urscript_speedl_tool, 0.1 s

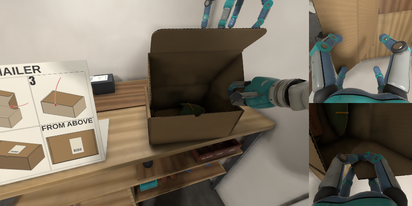R 262 194 325, -12 50 86, 65 -62 45, 2, tips 0 -9 122, 8 0 122, 0 7 122, -7 0 123. L 183 11 347, -1 99 12, -79 -8 61, 99, tips 0 56 124, 55 0 123, 0 -56 123, -55 0 123. Base. Head 24 36. Camera 1153, 0 59 81, 100 0 0

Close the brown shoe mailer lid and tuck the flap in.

speedl(in_tool([0.000, 0.000, 0.000, 0.00, 0.00, 0.00]), a=5) # right
rq_move(255) # right
set_thumb([0.000, 0.000, 0.000]) # right
set_index([0.000, 0.000, 0.000]) # right
set_middle([0.000, 0.000, 0.000]) # right
set_ring([0.000, 0.000, 0.000]) # right
speedl(in_tool([0.014, -0.014, 0.035, 0.00, 0.00, 0.00]), a=5) # left
rq_move(54) # left
set_thumb([0.000, 0.000, 0.000]) # left
set_index([0.000, 0.000, 0.000]) # left
set_middle([0.000, 0.000, 0.000]) # left
set_ring([0.000, 0.000, 0.000]) # left
set_base([0.000, 0.000, 0.00])
set_head([0.00, 0.00])
